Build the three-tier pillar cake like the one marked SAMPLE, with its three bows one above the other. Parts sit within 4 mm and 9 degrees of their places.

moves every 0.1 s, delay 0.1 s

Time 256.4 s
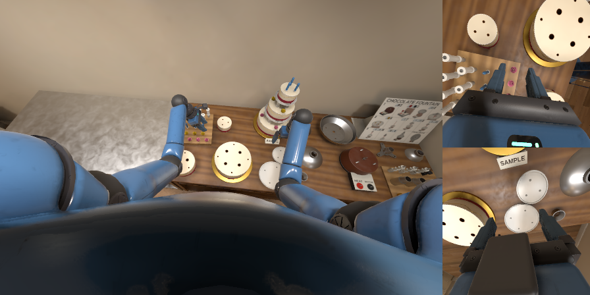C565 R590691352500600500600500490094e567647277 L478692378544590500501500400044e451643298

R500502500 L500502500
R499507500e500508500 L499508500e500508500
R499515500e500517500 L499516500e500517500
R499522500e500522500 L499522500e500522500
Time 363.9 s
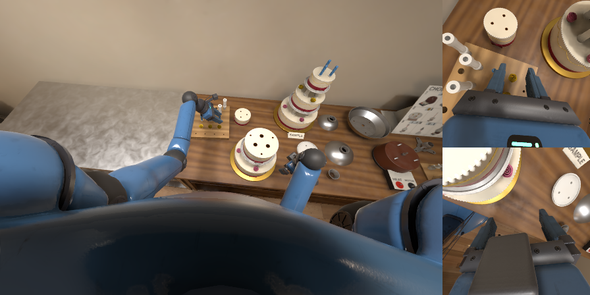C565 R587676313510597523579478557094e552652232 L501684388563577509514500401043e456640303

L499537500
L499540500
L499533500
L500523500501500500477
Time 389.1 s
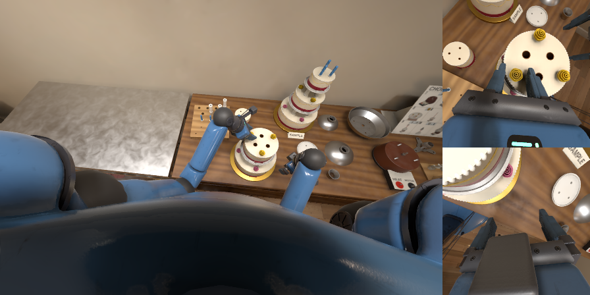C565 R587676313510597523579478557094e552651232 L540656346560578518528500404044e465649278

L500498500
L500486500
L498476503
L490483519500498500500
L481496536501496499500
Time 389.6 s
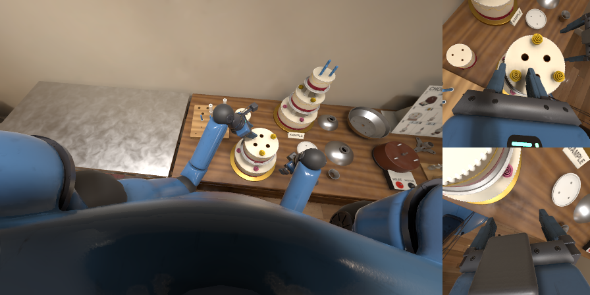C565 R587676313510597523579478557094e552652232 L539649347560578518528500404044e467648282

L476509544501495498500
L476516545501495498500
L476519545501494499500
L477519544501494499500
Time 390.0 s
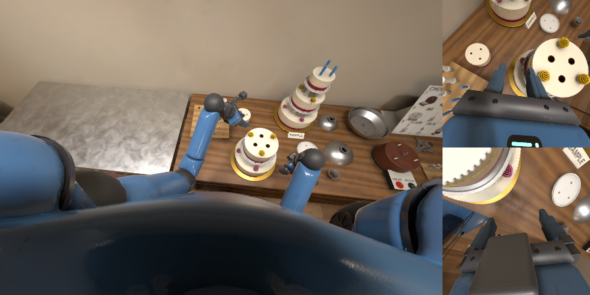C565 R587676313510597523579478557094e552651232 L529654366561576523535501406044e464646288

L477520544501495499500
L477520544501495498500
L477520544501495498500
L476519545501494499500
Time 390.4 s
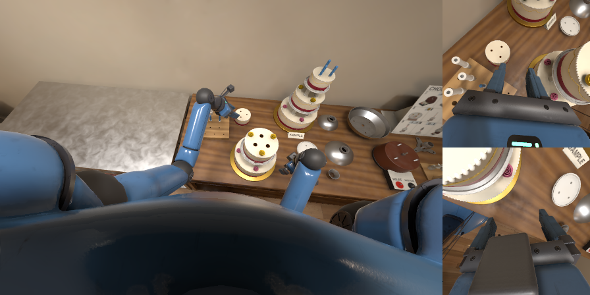C565 R587676313510597523579478557094e552652232 L520662383561574528541500409044e462644295

L476519544501494499500
L477520544502495498500
L478520544502495498500
L479520541501495498500
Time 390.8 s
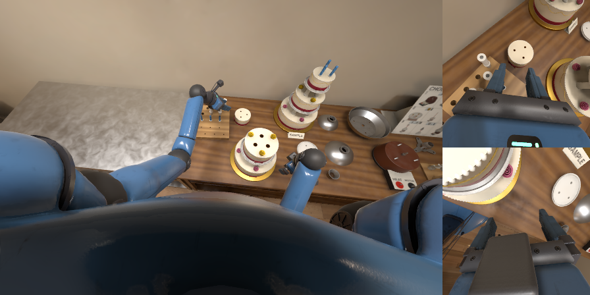C565 R587676313510597523579478557094e552651232 L508672405560572534549500413044e459637308

L484521530501496499500
L490520518
L496512508501499500500
hold
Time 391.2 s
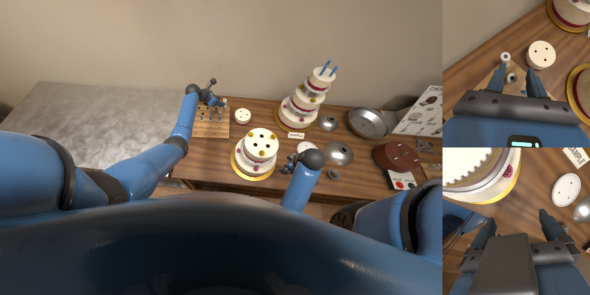C565 R587676313510597523579478557094e552651232 L502680416560571537553500415044e458631315

L500500499
hold
hold
hold
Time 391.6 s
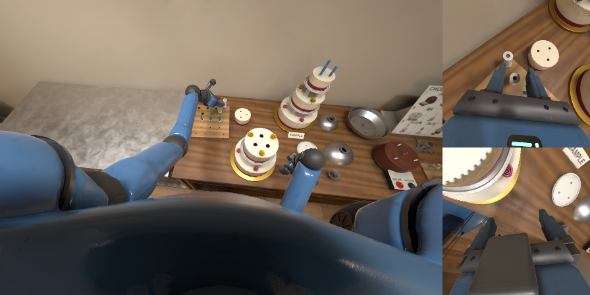C565 R587676313510597523579478557094e552652232 L502680417560571538553501415044e457631315

hold
L501511499499500500500
L501522499
L501523499
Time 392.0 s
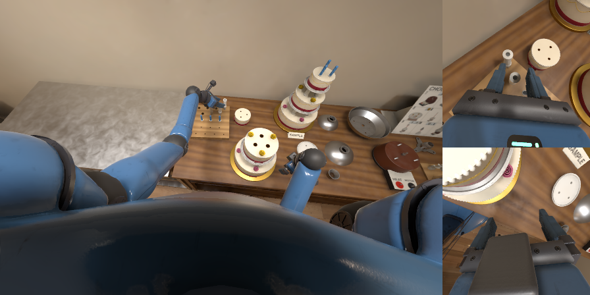C565 R587676313510597523579478557094e552651232 L502685416560571537553500415044e458630316

L500518500500500500474
L500511500
L500504500
hold
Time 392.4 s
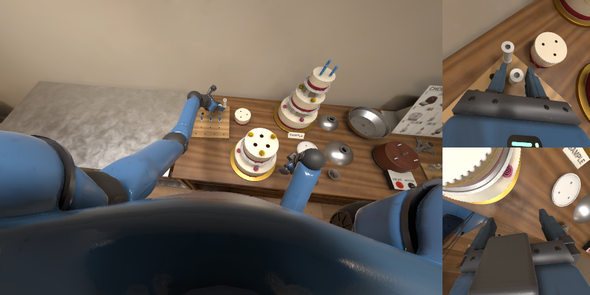C565 R587676313510597523579478557094e552651232 L502691416560571537553500415026e458629317

hold
hold
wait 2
L500487500
L500474499
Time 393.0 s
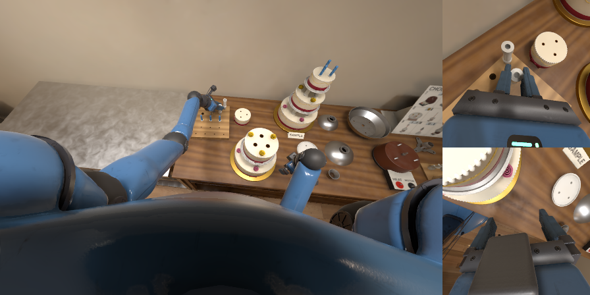C565 R587676313510597523579478557094e552651232 L502690416560571537553500415024e458630317

L503465492
L507460484500502500500
L511461473500503500500
L515464465499503500500
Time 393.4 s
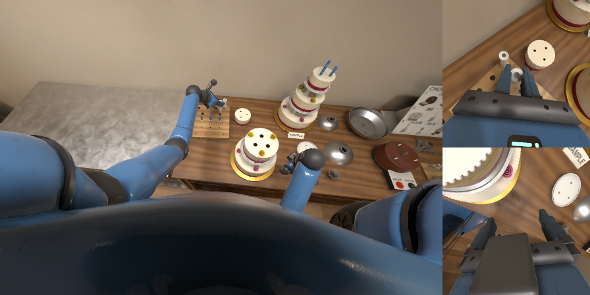C565 R587676313510597523579478557094e552651232 L504677413560571537553500415024e458634312

L516467461499504500500
L516467461500504500500
L516468461500504500500
L517468461499505500500
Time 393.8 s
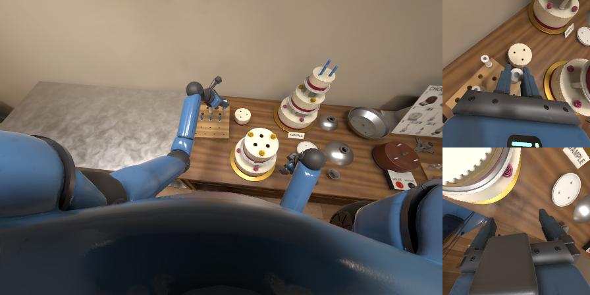C565 R587676313510597523579478557094e552651232 L511660395561571534548500412024e460642299

L517468461499505500500
L517468461499504500500
L516468461499504500500
L516468461500504500500
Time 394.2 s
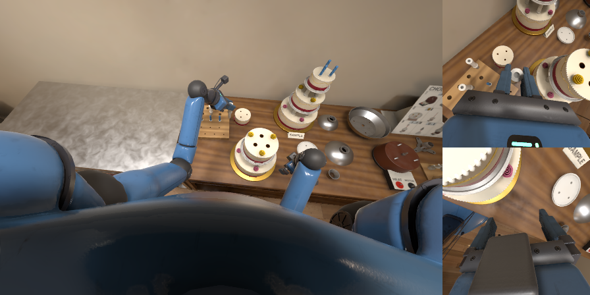C565 R587676313510597523579478557094e552651232 L517647380563572530544500410024e461644295

L518469460500505500500
L520469460499505500500
L523472461499505500500
L527475461500506499500
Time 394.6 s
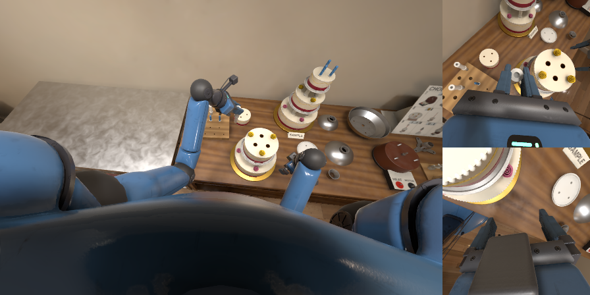C565 R587676313510597523579478557094e552652232 L526632361564572526538500407024e466644292

L532480462500507499500
L536485464499508500500
L541491466499509500500
L543496469500509499500
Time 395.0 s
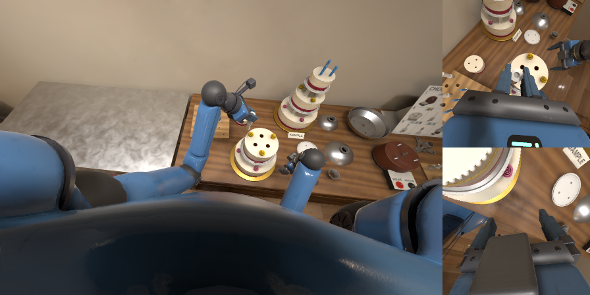C565 R587676313510597523579478557094e552652232 L540624345567572519527500404024e474643291

L543504471500508498500
L539512474500508498500
L526519482
L513521491500502499500
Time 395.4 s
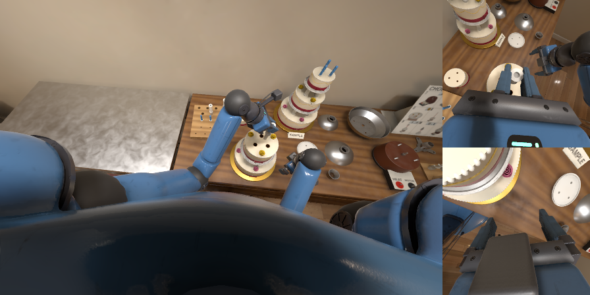C565 R587676313510597523579478557094e552651232 L558627333570571511516499401024e478643286

L504514497
L500504499500501500500
hold
hold
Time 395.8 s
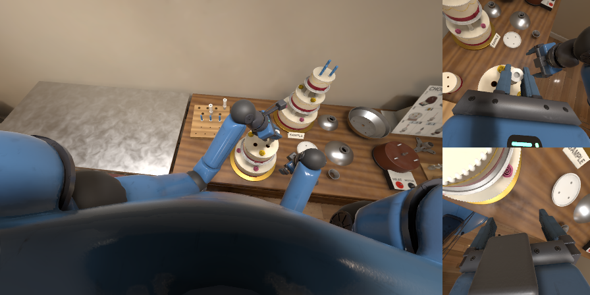C565 R587676313510597523579478557094e552652232 L560632331570571510514499401024e477645284

hold
L500500500
hold
hold
L501503500501500500500
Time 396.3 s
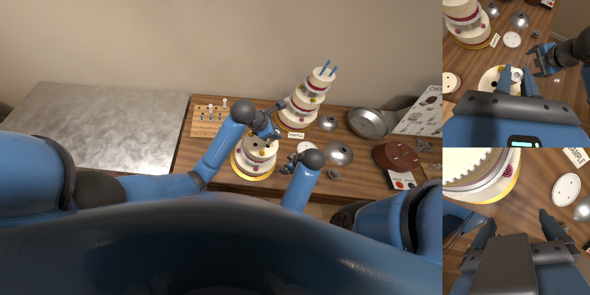C565 R587676313510597523579478557094e552651232 L560632331570571509514499401024e477644284

L503507500
L503507499
L501504499
L499505500
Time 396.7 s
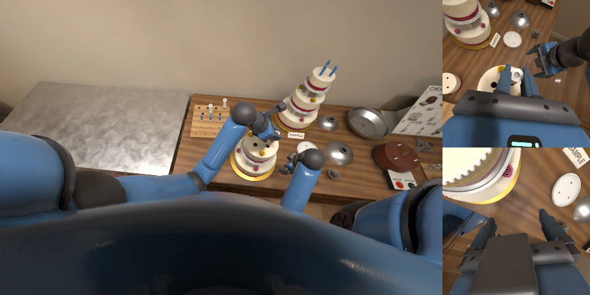C565 R587676313510597523579478557094e552651232 L561635331570571510514500401024e477645283

L499507500
L500505500
hold
hold
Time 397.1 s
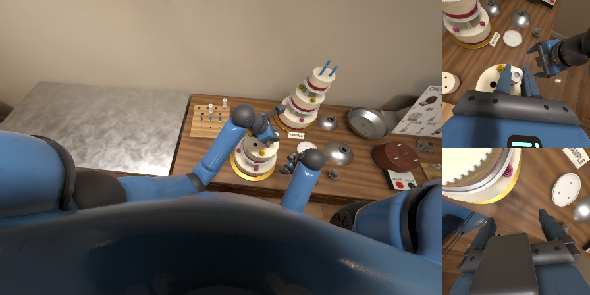C565 R587676313510597523579478557094e552651232 L561637331570571510514500401023e476646282

hold
L500508500
L499516500
L499519500
L499517500
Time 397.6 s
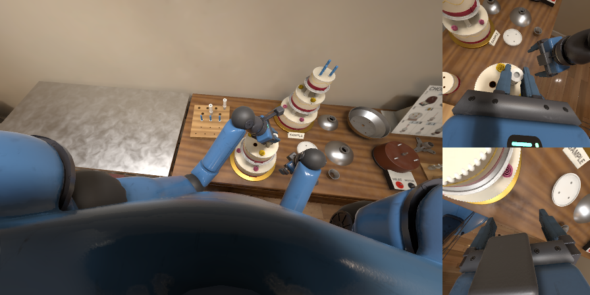C565 R587676313510597523579478557094e552651232 L561642331570571510514500401023e473647279

L500515500
L500512500500500500520
L500507500
hold
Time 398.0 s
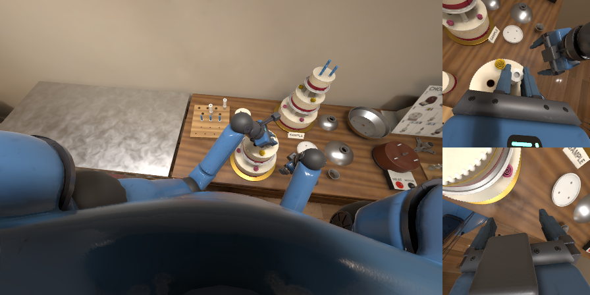C565 R587676313510597523579478557094e552651232 L561648332570571510514500401023e471648278

hold
hold
hold
L500497499
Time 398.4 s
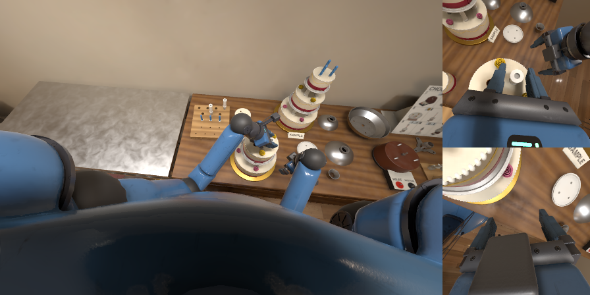C565 R587676313510597523579478557094e552651232 L561648332570571510514500401043e471648277

L500486499
L499473501500499500500
L495468510500497500500
L490472521500495501500
